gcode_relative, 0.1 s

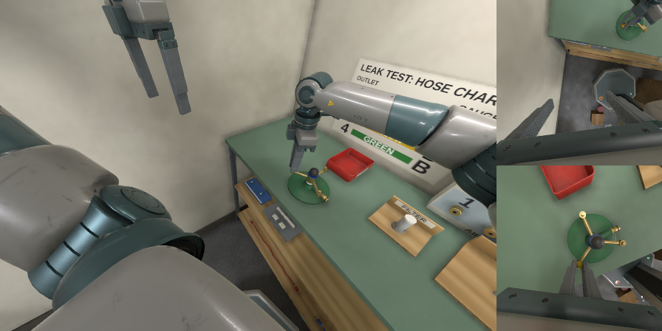R 534 197 77, 0 0 -100, -79 -62 0, 14. L 289 449 326, 0 0 -100, 0 -100 0, 128. Base. Camera 117 55 488, 55 46 -70, 64 -77 0

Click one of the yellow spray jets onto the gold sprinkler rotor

T1 G91 G1 X0.0 Y0.0 Z0.0 A0.0 B0.0 C0.0 S0.0
